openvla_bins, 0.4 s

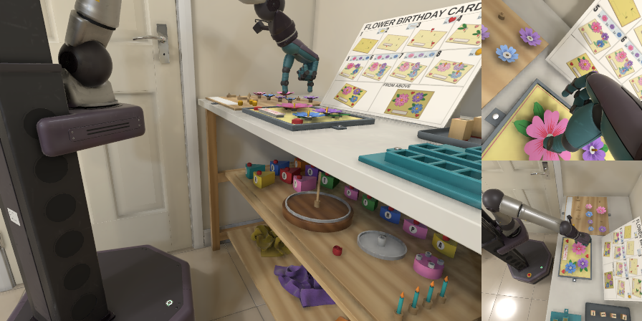R 168 -211 804, 1 95 32, 90 -15 42, 50, tips 15 2 125, 15 92 126, 6 43 74, -10 40 66, -22 39 59. Base. Camera 901, 0 -95 -31

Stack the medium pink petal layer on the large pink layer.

131 104 200 128 120 124 134 128 128 128 128 128 128 128 128 128 128 128 128 128 128 128 128 128 128
